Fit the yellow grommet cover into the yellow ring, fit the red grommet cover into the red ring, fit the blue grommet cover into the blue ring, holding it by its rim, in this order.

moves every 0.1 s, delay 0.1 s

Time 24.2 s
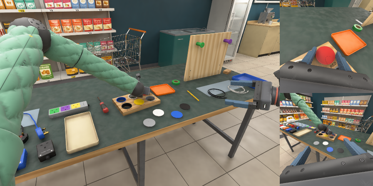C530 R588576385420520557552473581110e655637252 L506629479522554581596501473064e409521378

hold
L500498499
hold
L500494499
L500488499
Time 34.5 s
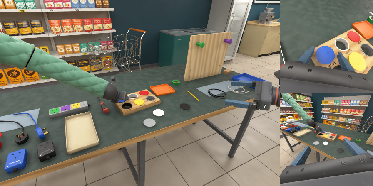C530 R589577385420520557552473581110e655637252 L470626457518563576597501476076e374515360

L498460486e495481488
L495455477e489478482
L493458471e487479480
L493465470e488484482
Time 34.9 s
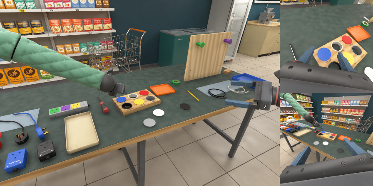C530 R589576385420520557552473581110e655637252 L468609449518562576597502476076e366507350

L494474473e490488485
L496483480e495494492
L498489487
R501499499
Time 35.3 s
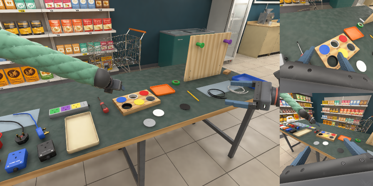C530 R589577385420520557552473581110e655638253 L467602441518563576597502476076e361504344

hold
hold
hold
hold
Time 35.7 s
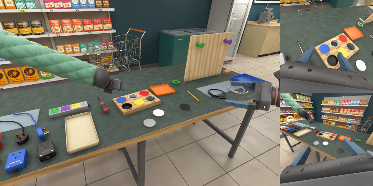C530 R589577385420520557552473581110e655638252 L466602440518563576597502476076e361504344

hold
L500498498
hold
hold
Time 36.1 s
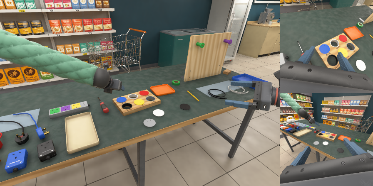C530 R589577385420520557552473581110e655638252 L466602440518563576597502476076e361504344

done
